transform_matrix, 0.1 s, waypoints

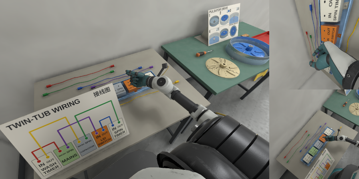R 522 -322 177, 78 58 23, 44 -24 -87, 12, tips 15 27 125, 15 65 126, 7 44 75, -10 40 66, -21 39 60. Base. Camera 56 -49 677, 53 -36 -77, -56 -83 0
matrix: 0.448 0.438 0.779 0.522 -0.777 -0.240 0.582 -0.322 0.442 -0.866 0.233 0.177; gripper: 0.012; thumb: 0.015 0.027 0.125; index: 0.015 0.065 0.126; middle: 0.007 0.044 0.075; ring: -0.010 0.040 0.066; little: -0.021 0.039 0.060
base: 0.000 0.000 0.000

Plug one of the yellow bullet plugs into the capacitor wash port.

matrix: 0.119 0.437 0.891 0.521 -0.945 -0.226 0.237 -0.364 0.305 -0.871 0.386 0.163; gripper: 0.013; thumb: 0.015 0.027 0.124; index: 0.015 0.066 0.126; middle: 0.006 0.044 0.075; ring: -0.010 0.040 0.065
